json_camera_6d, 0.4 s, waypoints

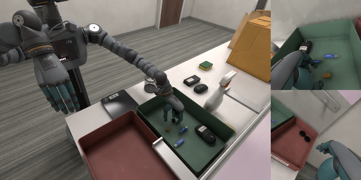R -214 17 452, -1 73 68, 59 56 -59, 96, tips 15 -12 123, 21 106 124, 4 106 125, -13 107 122, -28 104 102. L 177 153 693, -14 90 42, -92 -28 29, 22, tips 15 -21 125, 15 -72 125, 6 -44 74, -10 -40 66, -21 -39 60. Camera 634, 1 -73 -68
{"right": {"position": [-0.214, 0.017, 0.452], "rotation": [0.810, -0.394, 0.434, 0.586, 0.560, -0.585], "gripper": 0.096, "thumb": [0.015, -0.012, 0.123], "index": [0.021, 0.106, 0.124], "middle": [0.004, 0.106, 0.125], "ring": [-0.013, 0.107, 0.122], "little": [-0.028, 0.104, 0.102]}, "left": {"position": [0.177, 0.153, 0.693], "rotation": [-0.376, 0.340, -0.862, -0.915, -0.282, 0.288], "gripper": 0.022, "thumb": [0.015, -0.021, 0.125], "index": [0.015, -0.072, 0.125], "middle": [0.006, -0.044, 0.074], "ring": [-0.010, -0.040, 0.066], "little": [-0.021, -0.039, 0.060]}}

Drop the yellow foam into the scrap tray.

{"right": {"position": [-0.214, 0.017, 0.452], "rotation": [0.810, -0.395, 0.434, 0.587, 0.559, -0.586], "gripper": 0.096, "thumb": [0.015, -0.012, 0.123], "index": [0.021, 0.106, 0.124], "middle": [0.004, 0.106, 0.125], "ring": [-0.013, 0.107, 0.122], "little": [-0.028, 0.104, 0.102]}, "left": {"position": [0.166, 0.178, 0.688], "rotation": [-0.374, 0.333, -0.865, -0.915, -0.285, 0.286], "gripper": 0.022, "thumb": [0.015, -0.021, 0.124], "index": [0.015, -0.072, 0.125], "middle": [0.006, -0.044, 0.075], "ring": [-0.010, -0.040, 0.067], "little": [-0.021, -0.040, 0.059]}}
